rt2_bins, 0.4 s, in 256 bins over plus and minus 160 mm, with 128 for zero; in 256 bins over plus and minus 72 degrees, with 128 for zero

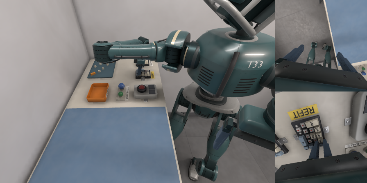R -56 -467 46, 9 -9 -99, 88 48 3, 14. L 411 68 276, 0 0 -100, 0 -100 0, 110. Base. Camera 633 -68 586, -63 -39 -67, -50 87 -3

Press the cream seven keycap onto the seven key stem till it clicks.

0 128 128 127 128 128 129 210 128 128 128 128 128 128 0 128 128 128
